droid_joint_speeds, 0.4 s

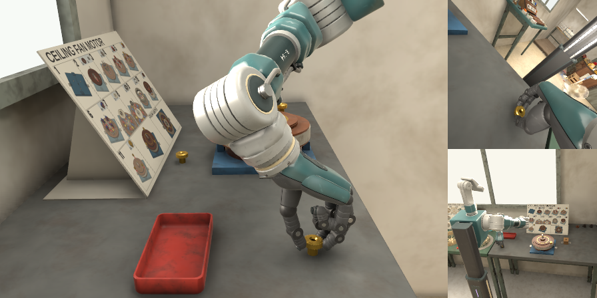R joints 60 20 -91 85 -89 99 53, 375 -26 25, 0 0 -100, -97 -26 0, 17, tips 15 31 124, 24 62 126, 6 64 126, -10 40 64, -22 40 57. Torso joints 768. Base. Camera 457 462 332, 6 -94 -34, -100 -5 -4

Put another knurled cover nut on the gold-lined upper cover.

[0.41, 0.33, -0.39, 0.45, 0.05, 0.08, -0.55, 0.97, 0.001, -0.001, -0.001, 0.000, 0.000, 0.000, 0.000, -0.003, -0.002, 0.000, -0.001, -0.011, 0.003, 0.003, -0.006, 0.001, 0.000, 0.000, 0.000]
